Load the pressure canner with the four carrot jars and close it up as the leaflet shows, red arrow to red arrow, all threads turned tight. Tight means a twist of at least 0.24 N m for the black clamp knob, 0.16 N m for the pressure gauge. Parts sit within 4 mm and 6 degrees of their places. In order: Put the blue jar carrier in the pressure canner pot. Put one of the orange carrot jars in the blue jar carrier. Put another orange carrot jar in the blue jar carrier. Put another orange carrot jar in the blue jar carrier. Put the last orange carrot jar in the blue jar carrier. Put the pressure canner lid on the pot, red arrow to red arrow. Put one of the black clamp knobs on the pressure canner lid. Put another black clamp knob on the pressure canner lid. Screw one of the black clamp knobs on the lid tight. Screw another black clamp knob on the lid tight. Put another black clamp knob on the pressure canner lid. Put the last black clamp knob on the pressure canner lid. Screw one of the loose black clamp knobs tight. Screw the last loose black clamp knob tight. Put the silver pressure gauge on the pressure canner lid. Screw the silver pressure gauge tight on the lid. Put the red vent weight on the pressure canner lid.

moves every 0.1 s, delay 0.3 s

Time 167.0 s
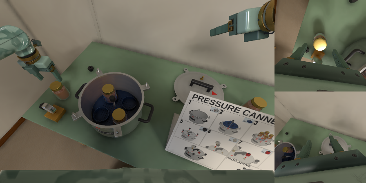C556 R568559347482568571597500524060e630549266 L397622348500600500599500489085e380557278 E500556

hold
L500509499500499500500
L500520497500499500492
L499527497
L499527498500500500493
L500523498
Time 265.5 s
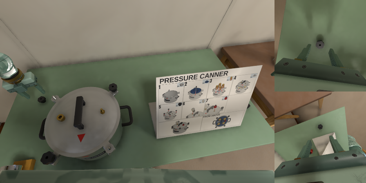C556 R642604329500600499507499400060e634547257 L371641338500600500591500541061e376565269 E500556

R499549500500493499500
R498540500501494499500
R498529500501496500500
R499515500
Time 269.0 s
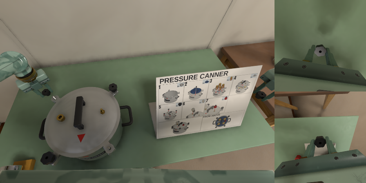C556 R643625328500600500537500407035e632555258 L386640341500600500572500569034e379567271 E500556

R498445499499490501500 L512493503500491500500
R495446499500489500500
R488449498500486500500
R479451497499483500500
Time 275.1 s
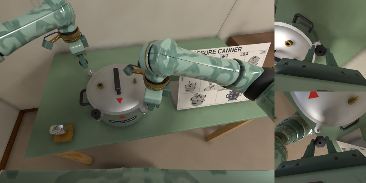C556 R513606306500600500520500598035e582569300 L443604356500600500447500585034e400551298 E500556

hold
hold
hold
hold
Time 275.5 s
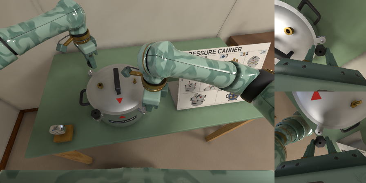C556 R512607306500600500518500598035e582570299 L449607358500600500436500577034e405552300 E500556

hold
R494501501 L495501496
R488503502 L491503494
R488504501 L491505494
R492505501 L493505495
R496503500 L497503497
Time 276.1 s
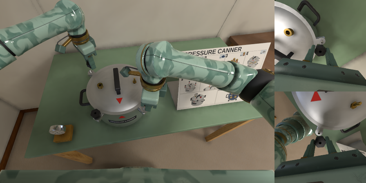C556 R510607306500600500518500598035e580570299 L447608357500600500436500577034e403553299 E500556

L499501499
hold
hold
R500500500
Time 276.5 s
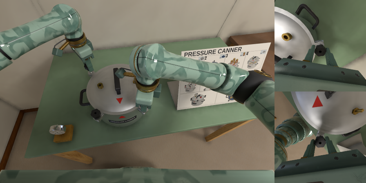C556 R507609307500600500518500598035e577571300 L445610355500600500436500577034e401554298 E500556

R500501500 L500501500501500501500
R500503500 L500502500
R500504500 L500504500
R500504499 L500504499
R500505499 L500504499
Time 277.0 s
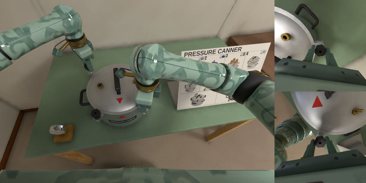C556 R507609307500600500518500598035e577572300 L445610356499600501436499577034e401554298 E500556

R500506500 L500505500
R500506500 L500506500
R500505500 L500505499
R500504499 L500503499
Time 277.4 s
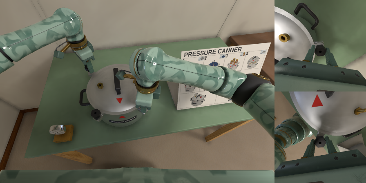C556 R507612307500600500518500598035e577573299 L445612356499600501436499577034e401555297 E500556

R500501500
hold
hold
R500500500
hold
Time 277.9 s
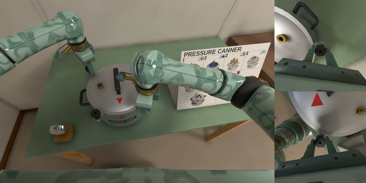C556 R507613307500600500518500598034e577575298 L445614356499600501436499577034e401556297 E500556

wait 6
R500500500500523500505 L500501500500521500504
R500501500501545500500 L500501500500542500500
R500501500501553500500e503487506 L500501500500550500500
R500501501500554499500 L500501500500551501500
R500501501500556499500e501487506 L500501500500551501500
R500501501501556500500 L500501500500551501500
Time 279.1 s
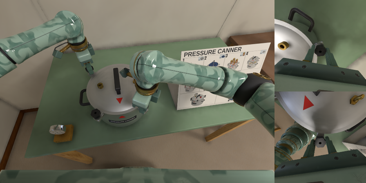C556 R507613307500600500549500587035e578572299 L445614356500600501462499592035e401557297 E500556

R501501501501555500500 L500501500500551500500
R501501501500555500500 L500501500500552500500
R501501501500555499500e501488504 L500501500500552501500
R501501501500555499500 L500501500500551501500
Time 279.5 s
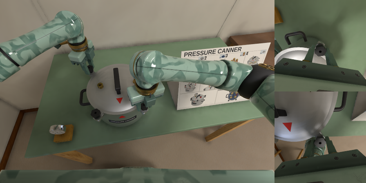C556 R507613307500600500597500525035e579567302 L445614356500600501535499594035e402560297 E500556

R501501501500555500500 L500501500500551501500
R501501501500555500500 L500501500500550501500
R502501501500555499500e500490503 L501501501500551501500
R502501501500555499500 L501501501500551501500
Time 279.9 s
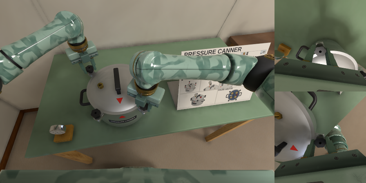C556 R507614307500600500584500446035e579561304 L445614356500600501590500543035e403563296 E500556

R502501501500555499500 L501501501500551501500
R502500501500556499500 L501501501500551501500
R502500500500555500500 L501500500500550501500
R502500500501555500500e499489502 L501500500500548501500
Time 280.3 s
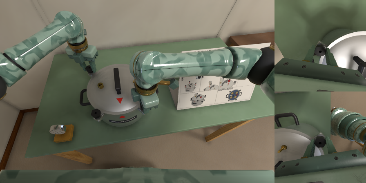C556 R507614307500600500519500402035e580556305 L445614356500600501595500470035e404565296 E500556

R502500500500555499500 L501500500500530501500
R502500500500555500500 L501500500501511500500
R502500500500554500500
R502500500500555499500
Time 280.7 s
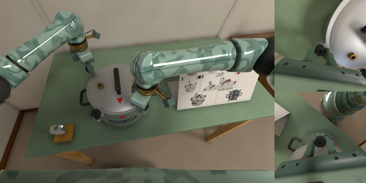C556 R507614307500600500441500419035e579550306 L445614355500600500550500413035e405567295 E500556

R501500500500555499500e497489502
R501500500500554500500
R501500500500554500500
R501500500500551500500
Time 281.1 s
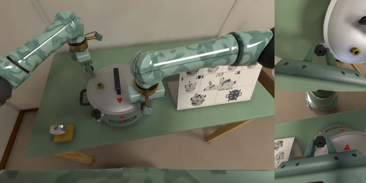C556 R507614307500600500401500488035e578544308 L445614356500600500541500409035e405568295 E500556

R501500500500532500500
R501500500500512499500
hold
hold
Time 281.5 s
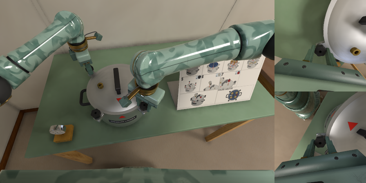C556 R507614307500600500422500562035e577539308 L445614356500600500542500409035e405568295 E500556

R500500500500499500513 L501500500500500500513
hold
hold
L500500500
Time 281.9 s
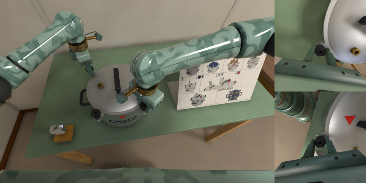C556 R507614307500600500429500571035e576538308 L445614356500600500542500409035e405568295 E500556

hold
R500500499 L501500500
R500501499500497500500 L501500500500496500500
R500501499500478500500 L501500500500477500500
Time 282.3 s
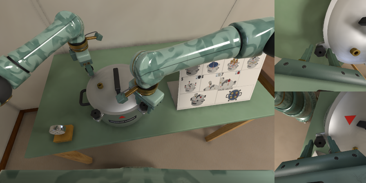C556 R507614307500600500429500570048e576538308 L445614356500600500541500409048e405568295 E500556

R500500499500458500500e503512499 L500500500501458500500
R500499500500449500500 L500499500501448500500
R500500500500448500500 L500499499500446500500
R500500500500447500500e503514498 L500499499500446500500
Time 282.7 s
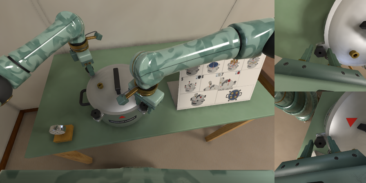C556 R507614307500600500420500560048e576539308 L445614356500600500554500416048e406567295 E500556

R500500499500446500500 L500499500500446500500
R501500499500447500500 L500499500500446499500
R500500499500448499500 L500500499501446499500
R500499500500447499500e501514498 L500500499501446500500
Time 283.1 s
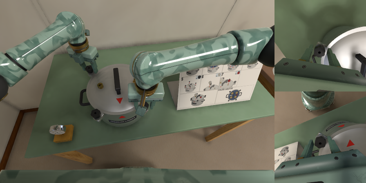C556 R507614307500600500401500487048e578544307 L445614356499600500598501478048e404565296 E500556

R500499500500447500500 L500499499500447500500
R500500499500447500500 L500499500500446499500
R500500499500447500500 L500499500500446500500
R500500499500447500500 L499500499500447500500
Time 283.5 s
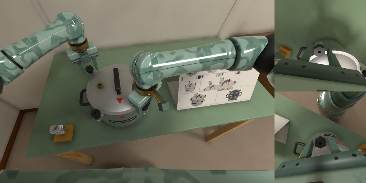C556 R507614307501600500439501420048e579550307 L445615356499600501583500555048e403562296 E500556

R500500500500448500500e501514496 L500499500500447499500
R500500500500447500500 L500499500500446499500
R500500500500447500500 L500500499500446500500
R500499499500448499500e499513497 L500500499500447500500
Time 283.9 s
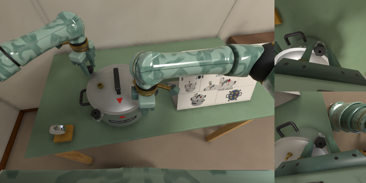C556 R507614307500600500514500401048e579555305 L445614356499600501519500598048e403559297 E500556

R500499499500448499500 L500499499500447500500
R500500499500447500500 L501499500500446499500
R500500500500447500500 L501499500501447499500
R500500500500447500500 L500500499500447500500
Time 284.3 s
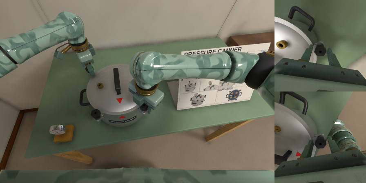C556 R507614307500600500580500440048e579561304 L445614356499600500442499582048e402556298 E500556

R500500500500448500500e499515494 L499499499500446500500
R500500499500447500500 L500499500500446499500
R500500499500448500500 L500499500500447499500
R500499499500448500500e497514494 L500500499500447500500
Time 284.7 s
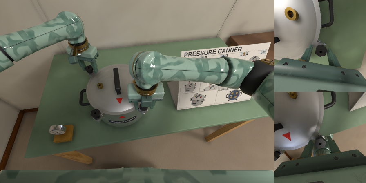C556 R507614307500600500599499515048e579565302 L445614356499600500401499516048e401553298 E500556

R500499499500447500500 L500499499500447500500
R500500499500447500500 L501499499501447500500
R500500500500451500500 L500499500501450500500
R500500500500470500500e497509495 L500500500500468499500
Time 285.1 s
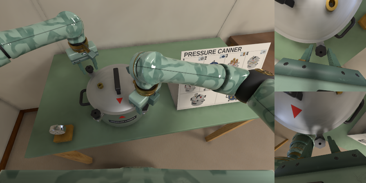C556 R507614307500600500559500581048e578572300 L445614356499600500421500439048e401550299 E500556

R500500500500489500500
L500499499500499500500
R500499499500501500482 L500499499500500500482
hold
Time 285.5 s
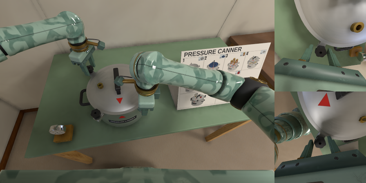C556 R507614307500600500498500600048e577576297 L445614356499600500475500403048e401548299 E500556

hold
hold
R500500500500503500494 L500499501501504500500
R500500500500522500500 L500499501501523500494
